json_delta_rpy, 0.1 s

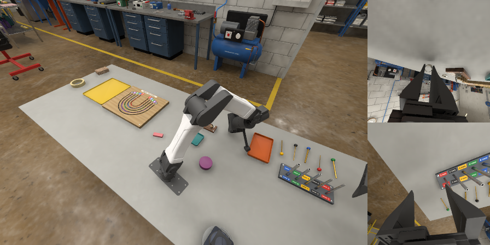R 398 -297 127, 5 2 -100, 3 100 3, 75. L 465 217 24, 41 55 -73, -80 60 0, 17. Camera -101 54 646, 51 46 -73, 68 -74 0

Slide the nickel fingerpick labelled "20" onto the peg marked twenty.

{"left": {"position": {"x": -1.8, "y": 5.1, "z": 10.1}, "rotation": {"roll": -2.0, "pitch": 0.6, "yaw": 0.9}, "grip": 0.20}}
